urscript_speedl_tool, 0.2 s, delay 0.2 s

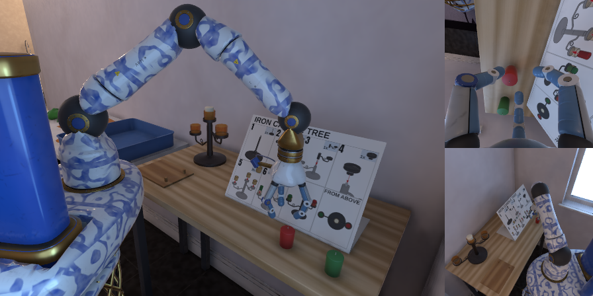R 165 420 614, -1 100 1, 88 0 47, 55, tips 0 -36 146, 31 18 146, -31 18 146. Base. Camera 511, 0 37 93, 100 -1 0

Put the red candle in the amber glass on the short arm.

speedl(in_tool([-0.025, -0.001, 0.011, 0.00, 0.00, 0.00]), a=5)
rq_move(156)
set_thumb([0.000, 0.000, 0.000])
set_index([0.000, 0.000, 0.000])
set_middle([0.000, 0.000, 0.000])
set_base([0.000, 0.000, 0.00])
